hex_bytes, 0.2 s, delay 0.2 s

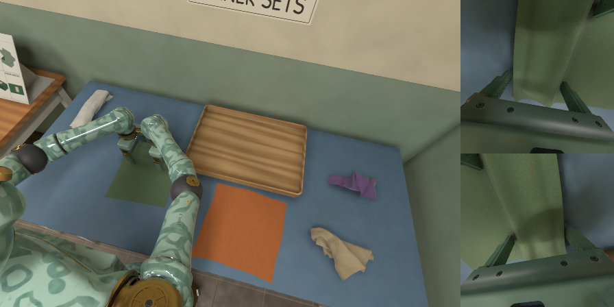R -228 857 504, 1 100 -1, 24 1 97, 99. L -351 856 536, 1 100 1, -24 1 -97, 99. Base. Camera 874, 4 85 53, 100 -5 0

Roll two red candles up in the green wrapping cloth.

7FA7F48008008008002A68038108098008008002A3800800800
